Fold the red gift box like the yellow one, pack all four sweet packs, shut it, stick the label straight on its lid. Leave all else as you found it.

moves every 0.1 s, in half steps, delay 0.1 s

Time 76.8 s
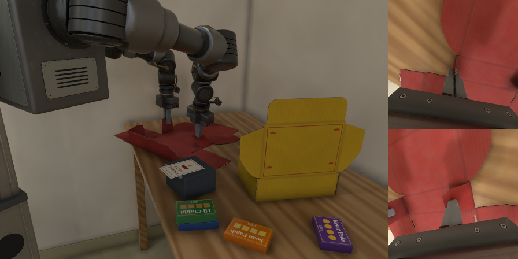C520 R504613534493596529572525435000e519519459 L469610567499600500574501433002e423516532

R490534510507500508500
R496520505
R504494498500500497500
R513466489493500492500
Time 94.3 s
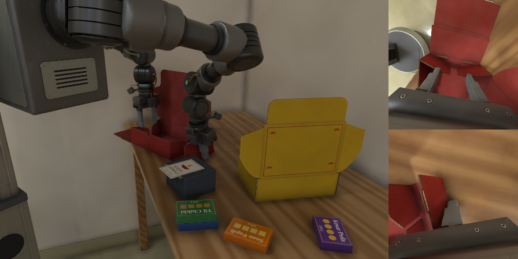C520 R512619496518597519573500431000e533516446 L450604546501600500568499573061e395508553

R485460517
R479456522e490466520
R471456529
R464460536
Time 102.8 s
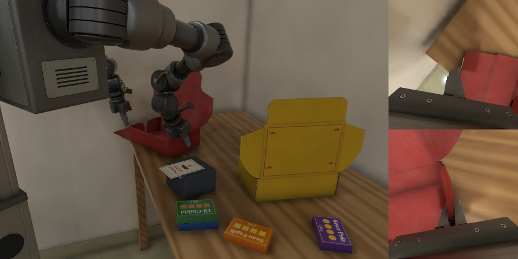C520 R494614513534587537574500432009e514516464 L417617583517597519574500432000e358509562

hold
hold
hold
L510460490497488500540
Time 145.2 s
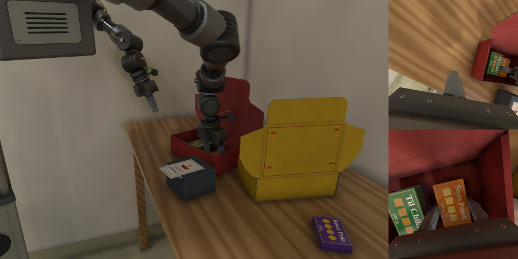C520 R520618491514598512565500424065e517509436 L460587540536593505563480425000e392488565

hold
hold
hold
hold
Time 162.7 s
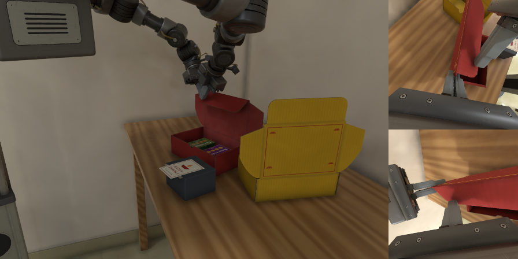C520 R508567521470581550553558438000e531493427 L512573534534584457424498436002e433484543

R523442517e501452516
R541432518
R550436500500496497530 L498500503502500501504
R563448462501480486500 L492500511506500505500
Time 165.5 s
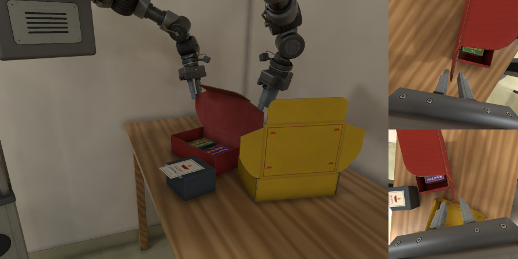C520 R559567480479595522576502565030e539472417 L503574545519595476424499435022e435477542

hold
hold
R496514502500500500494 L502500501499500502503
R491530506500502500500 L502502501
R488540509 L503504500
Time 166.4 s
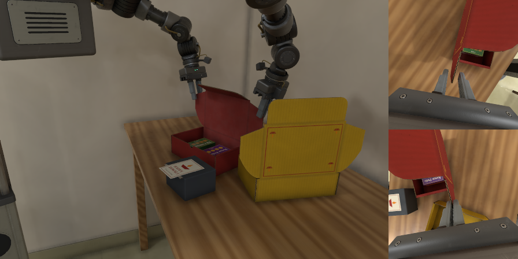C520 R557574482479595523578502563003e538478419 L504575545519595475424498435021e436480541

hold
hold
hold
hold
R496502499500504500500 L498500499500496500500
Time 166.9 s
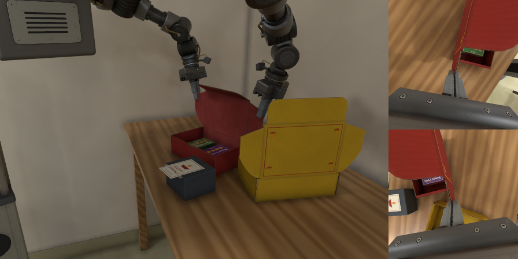C520 R557574482479595523578502563002e538478419 L504575545519595475424498435002e436479541

R486504492502524497500 L488502489504474498500
R472504484505548494500 L478502479506450495500
R463506480508564493500 L474502468506438492500
R460506483512568494500 L477504468503434490500
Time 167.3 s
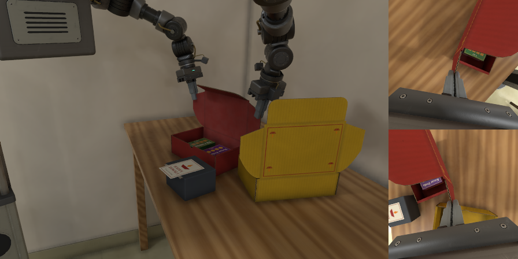C520 R553574479488595528589498545002e541477411 L501575542526595484441503419002e430478546

R464508488512566497500 L482504467501434488500
R463508493512566497500 L485506467501434488500
R462510494514566498500 L487506463499436487500
R461510496514566498500 L490508463499436487500
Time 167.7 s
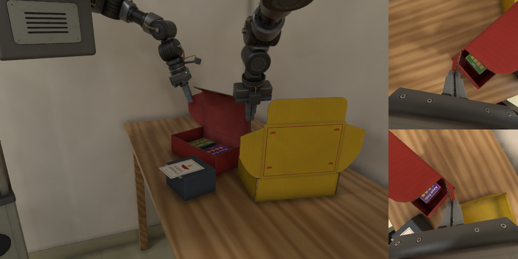C520 R546575477508593536600492500002e545481398 L497576536538593502483509402002e420482554

R463510500516564499500 L496508462498436486500
R463512503516564499500 L498510462498436486500
R465512507516564499500 L502510464497436483500
R467512508517564500500e482530549 L504510464496438482500e540534460
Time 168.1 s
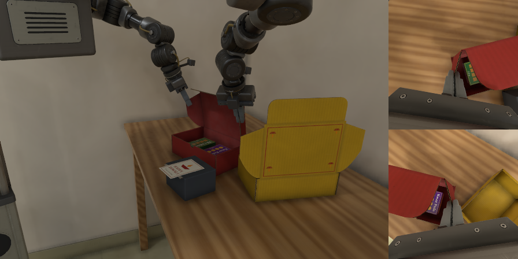C520 R539577477527588538589493455002e544487398 L496577529542588520529508405002e422488551

R469510512519564501500 L508508466495438484500e547532453
R472512511520560500500 L507510468496442482500e545536449
R472520501524538488500 L497520470506462475500e526544462
R474530488528514476500 L485530474518486469500
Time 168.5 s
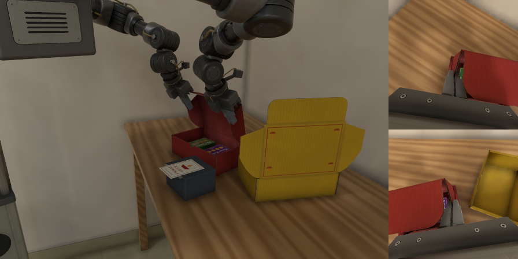C520 R533579479543583535562501422002e540493408 L497579523542583537566500425002e430495542

R471538481528500469500 L476536475525500466500
R471540481527500467500 L476538475527502467500
R474542481527500467500 L479540477527500467500
R482540484525500469500 L483540483525500469512
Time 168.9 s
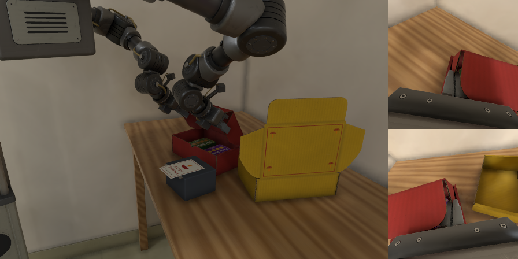C520 R528586475561563548560503420002e537502409 L493586518558563551568497427002e430506538

R492526491515498479500 L488526489517502480500
R497512498 L494512495509504492500
hold
hold
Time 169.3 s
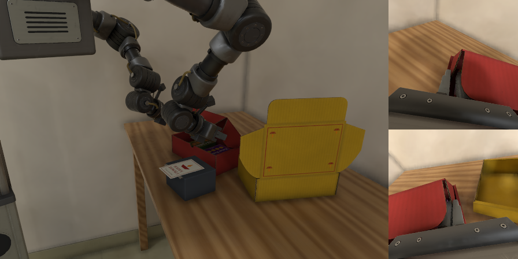C520 R526590474568550554561504421002e530501424 L490590517566549557567496426014e434510531

hold
R500502500500500500500 L498500499
L479486482500500503500
L459470468499502504486
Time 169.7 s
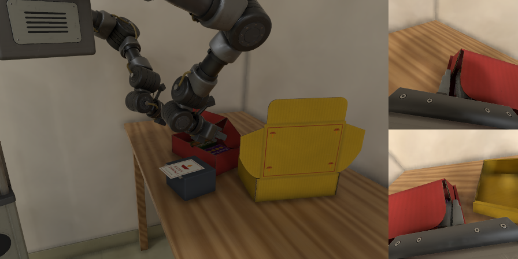C520 R526590474568550554561504421002e530500424 L490590516566550557567497426014e434510531

L454462496478508513500
L466462537453512523500e459384599
L503452560442512532500e476326604
L542446554441512533500e473346574
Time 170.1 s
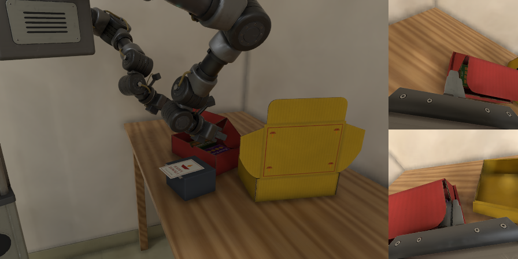C520 R526590474567550555561504421002e530500424 L483583518562567542564489424000e423507543

L573442536443514533500e481386543
L585446523443514533500
L595468496442516532500
L599496466443518530500
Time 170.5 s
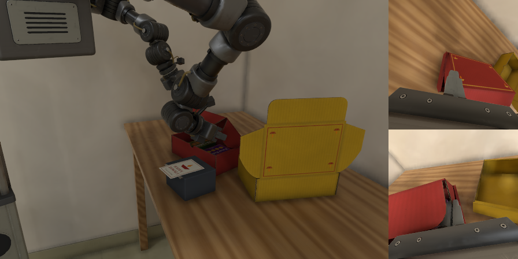C520 R526590474567550555561504421002e530500424 L497572524546589507561474425000e420482553

L593518442449518525500
L585526436457516521500
L557528440469512515500
L521530448482506507500
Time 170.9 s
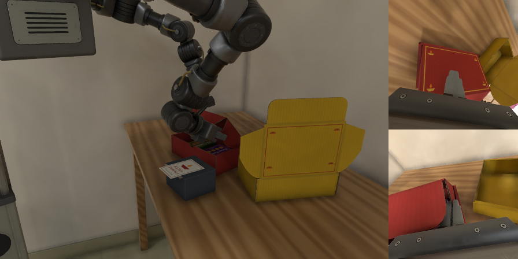C520 R526590474567550555561504421002e530500424 L515576514529592472558460429000e435485540

L494528464
L485522479
L490512493
hold
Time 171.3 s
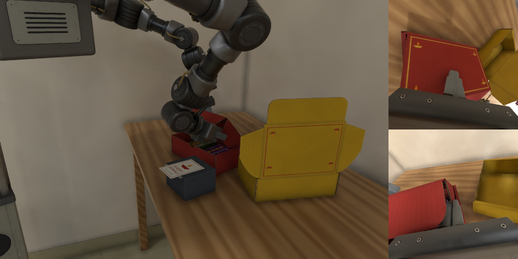C520 R526590474567550554561504421002e530500424 L515581507527590467558457430000e440490534

hold
R502500501500500500512
hold
R502500501
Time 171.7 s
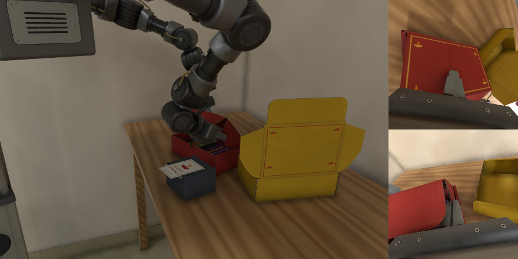C520 R526590474567550555561504421002e530500424 L514581506527591467558457430000e439491534

hold
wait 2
R497498498
R479482482498498499500
R460468466497496500486 L498502499
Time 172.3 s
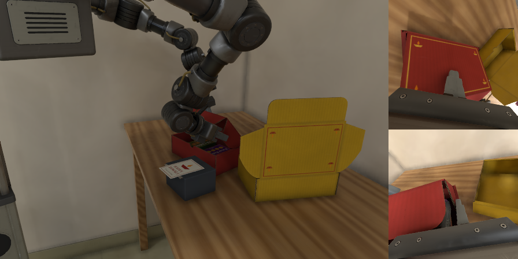C520 R526590474567550554561504421014e530500424 L515581507527591467558457430000e439491534

R468472466496496505500
R488484476497496510500 L497504498
R503492485497496515500 L497504498
R505494486495496516500 L495504496
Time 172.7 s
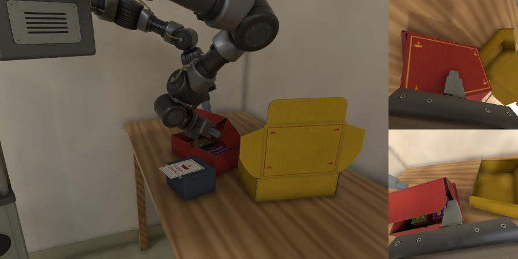C520 R521585468564553555563504422000e533499419 L514581507527591468558458430000e439491535

R505494486495498516500 L496504499
R503494485495498516500 L494506498
R501498481493498517500e517466483 L496504499502498501500
R500502480494498518500e533488435 L494504498
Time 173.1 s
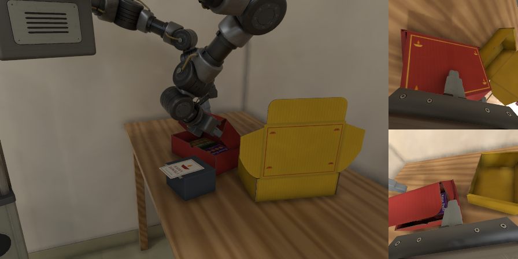C520 R522584465557562555564509424000e536490419 L514582506527590467558457430000e439491535

R502494484497496520500e546516377 L496504499
R497474488497492530500e545512352 L494506495
R485462494498488540500e533490375 L493510492
R469458502494488548500e523472415 L492510491
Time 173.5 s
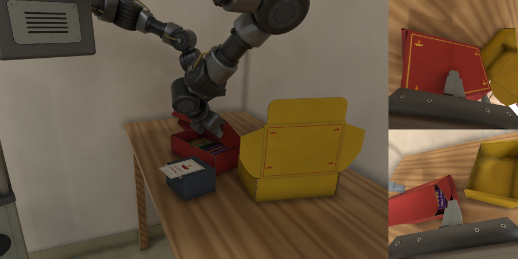C520 R521583462545571554564517425000e543490399 L513583506527591468559458431000e438492535

R446462522491486556500e510472460 L491512496
R427470545488486556500e503472512 L491512496
R416484567490486547500e493486557 L492510497
R415502579494488535500e483506580
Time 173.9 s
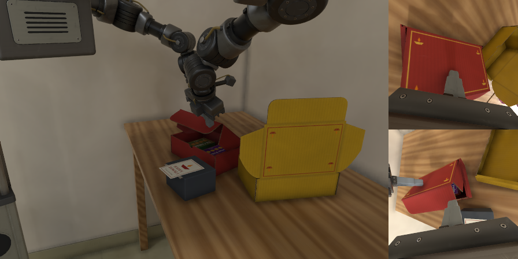C520 R512575465512584553561536429000e546485390 L512584504527591468559458431000e437493536

R424526576497490528500e477528575
R442538559497494520500e478536556
R469528532499496512500e486526529
R490510510e496508509 L499502502500500500500
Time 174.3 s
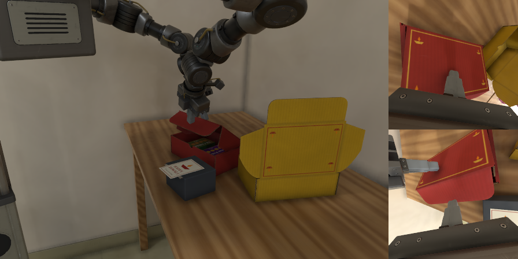C520 R497579480490586550557546432000e542489404 L511585504527591468559458431000e437494536

hold
hold
R502510501 L497500500
R505520504 L494500498
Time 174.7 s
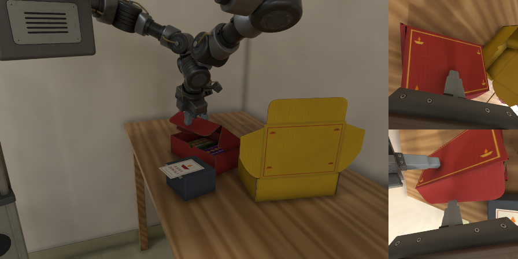C520 R495580481488586550557547433000e541490405 L511585504527591468558458431000e437494536

R508530506
R508530509 L497502498
R512532511 L498504496
R513532512 L496506495
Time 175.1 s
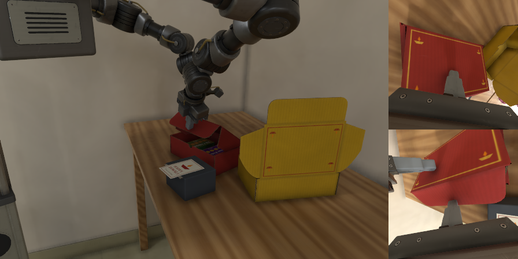C520 R497585482488586550557547433000e541493405 L511585504527591468559458431000e437494536

R515532513 L495508494
R515528513 L494508495
R514522511 L494508495
R513518509 L495508494
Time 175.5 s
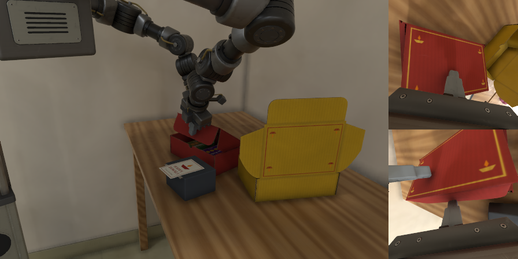C520 R499591485488586550557547433000e539498406 L510587503528591468559458431000e436495537

R506520505 L493512492
R499526502 L490518490
R497526498 L490520490
R498522496 L490520490
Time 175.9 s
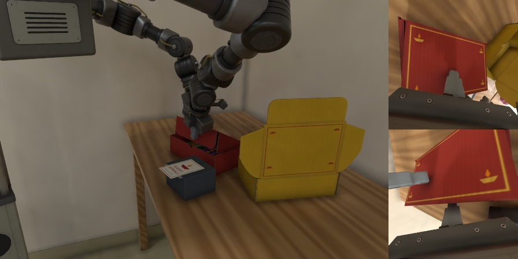C520 R500596485488586550557547433000e538501407 L509589502528591468559458431000e436496536

R498512496 L492516491
R497504498 L493514492
hold
L497506498
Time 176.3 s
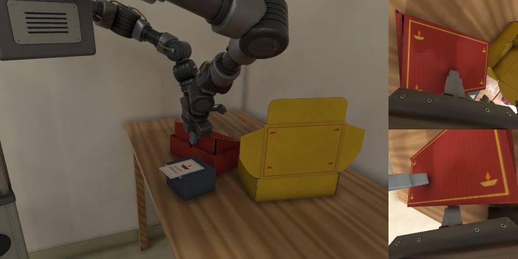C520 R500599485488586550557547433000e537503407 L508592501528591468558458431000e435498536

hold
L497502498
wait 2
R495474466e516478475 L495508496
R487450431502502501526e530462445 L495516494
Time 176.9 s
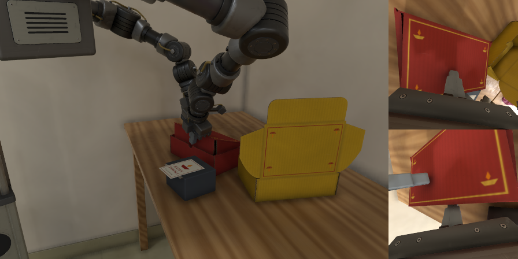C520 R499599484488586550557547433000e537503406 L507592501528591468558458431000e435499536

R487438403506508502500e535464412 L495520494
R486444401510518503500e527488389 L495518494
R473460408520534507500e507534369 L495518494
R453474418529548511500e479586353 L495518496
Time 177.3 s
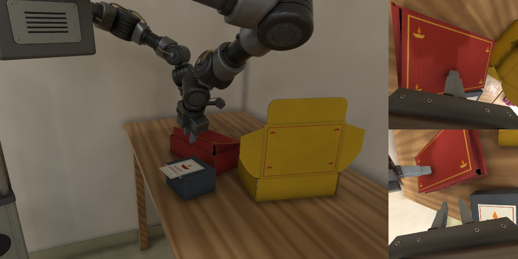C520 R497587466492583555551551431026e543497391 L506596500527591468559458431000e435501535

R449488430531552513500e453616358 L497516498
R457492444527548510500 L497514498
R463496456524544508500 L497512498
R463498456522544507500 L497514498
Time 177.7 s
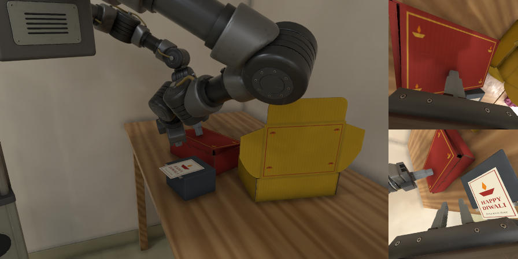C520 R487584453506571570523567430026e536516365 L506599500528591468559458431000e435503535

R464500454522544507500 L498512499
R465500450525544506500 L498514499
R460500443530550507500e341598443 L498514499
R453500433531558508500e319584436 L498514499
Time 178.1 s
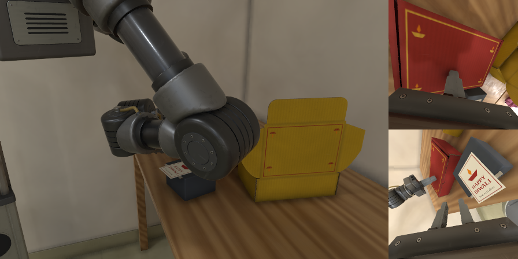C520 R480584444524560576499579438026e511541349 L506601500528591468558458431000e435504534

R446502425534566510500e294564425 L498512499
R445504422534568510500e288536421 L498506499
R460526436531560508500e319514439 L498494499
R487558463524544505500e369502466 L498482499
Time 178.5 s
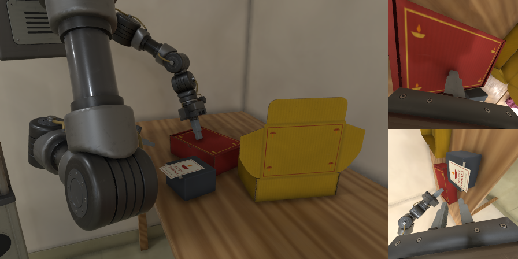C520 R470585430552546572471589464026e474554335 L506602500528591468558458431000e435505533

R505562486513526502500e425500487 L491462513
R508536496e468500496 L478442533
R503510500502502501500 L462436552e460446565
R497500500 L450442558
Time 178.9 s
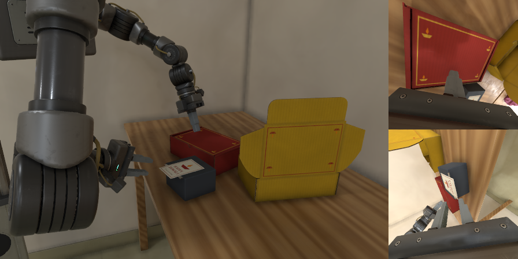C520 R470594427562541566465591477026e456554331 L503594503527591468559458431000e432501538

L444454563
L441460566
L456472552
L478488526
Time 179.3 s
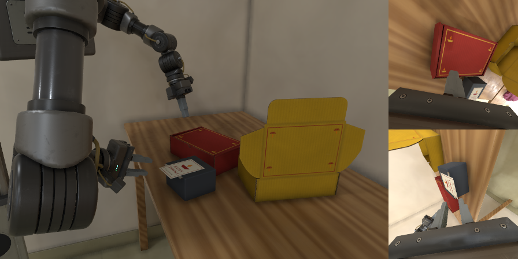C520 R470594427562541567465591477026e456554330 L491584516528591468559458431000e421492551

hold
hold
L501500498
R505504504
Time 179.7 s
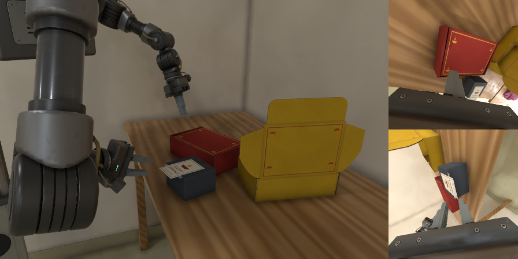C520 R470594427562541567464591477026e456554330 L490584518527591468559458431000e418490553

R523522517e499502504
R543538526e508506513
R550534530
R546518529500500500497
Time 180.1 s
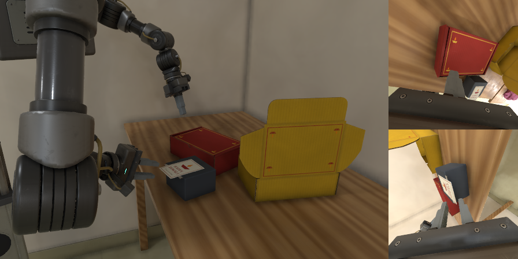C520 R476599431562541567465591477026e458555333 L490584518527591468559458431000e418490553

R537508524500500500497
R526502519
R516500509500500500497
R509498504
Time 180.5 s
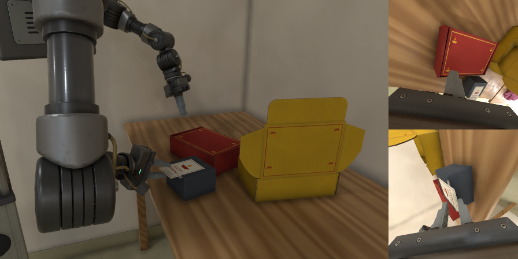C520 R482600435563541567465591478020e462556335 L490584518527591468559458431000e418490553

hold
R502500501
R500500500500500500480
hold
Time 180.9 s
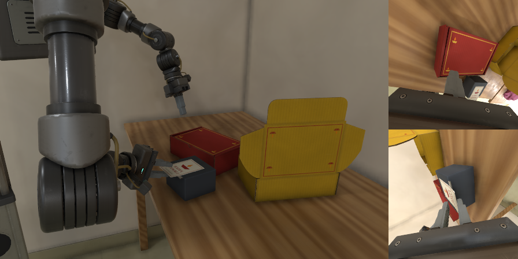C520 R483600436562541567465591478006e462556335 L490584518527591468559458431000e418490553

hold
hold
hold
R500498500
R500490500
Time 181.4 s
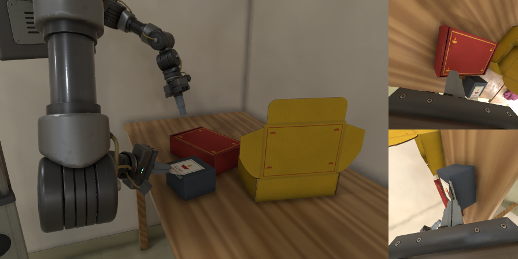C520 R483600436563540567465591478000e462556335 L490584518527591468559458431000e418490553

R505474504499500502500
R508460506
R513444509
R516436509
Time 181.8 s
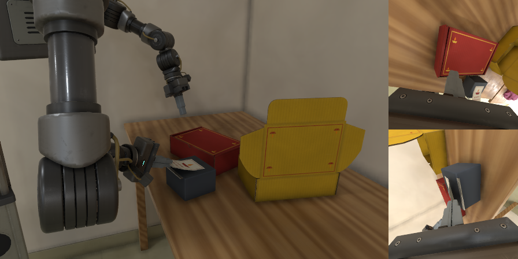C520 R484594436562541566464591477000e463556335 L490584518527591468559458431000e418490553

R514424508
R508414506e472500494
R505428504e466502495
R500464500e480500497
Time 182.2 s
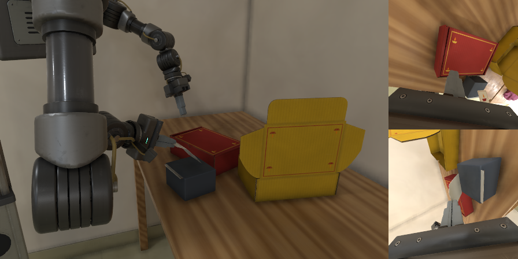C520 R487579438562541567464590477000e461556334 L490584518527591468559458431000e418490553

R500490500
hold
hold
R517498547500496500500
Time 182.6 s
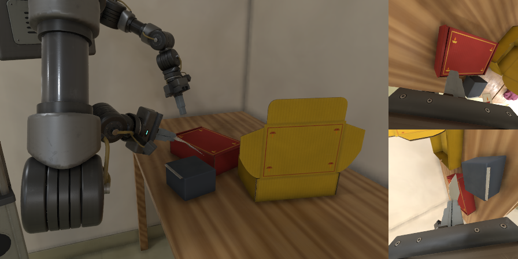C520 R487576438562541567464591477000e459556334 L490584518527591468559458431000e418490553

R533496597500494500500
R546496626500492500500
R544498626500492500500
R544496622500490500500e559518605
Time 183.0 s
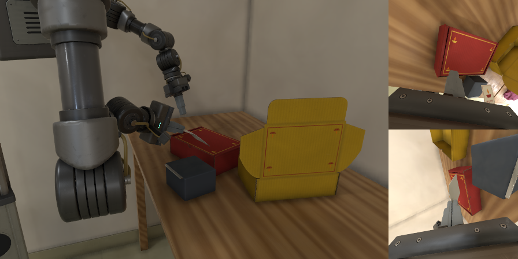C520 R493575456560541569466591476000e463561347 L490584518527591468559458431000e418490553

R542496618500490500500e564508602
R544496619500490500500e567500601
R544500619499492502500
R542518608499492502500
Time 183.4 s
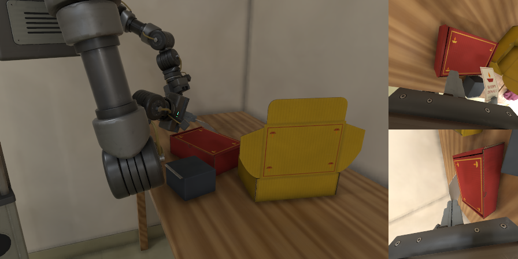C520 R502575480556540573467591474000e474563368 L490584518527591468559458431000e418490553

R536538593499492502500 L504502501
R521550553 L528506496504498498500
R507548518 L552512491508496496500
R500546497 L567516487512496494500
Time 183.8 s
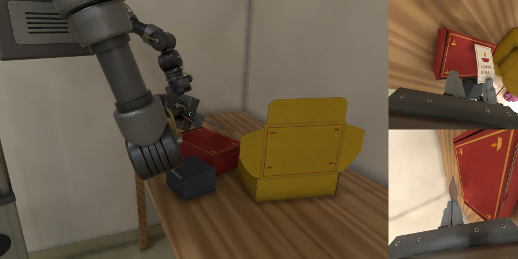C520 R508582496553541574468591472000e482561381 L494585518528591469559458431000e420491552

R499540494 L569518487512494494500
R495534494 L569520487511494496500
R490528493 L565524486509494494500
R488524493 L560526479508496496500
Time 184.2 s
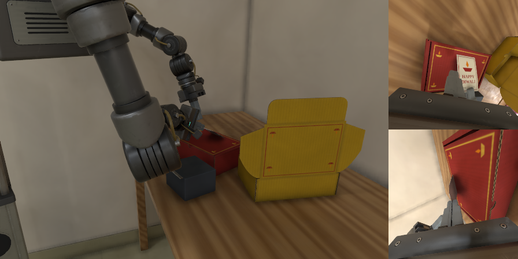C520 R508590495552541574468591472000e481562380 L508589515532592477560462430000e430494543

R489524492 L555530473506498495500
R492526491 L547534463
R492526491 L537540460
R492526494 L525536469
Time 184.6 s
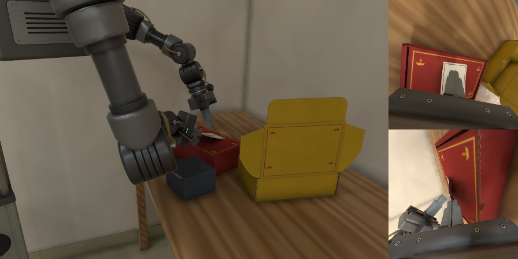C520 R506595493552541574468591472000e479563379 L519596508535592481560462429000e441501528

R492522494 L513532485
R495512496 L504524495
R496504499 L498520499
L500512500
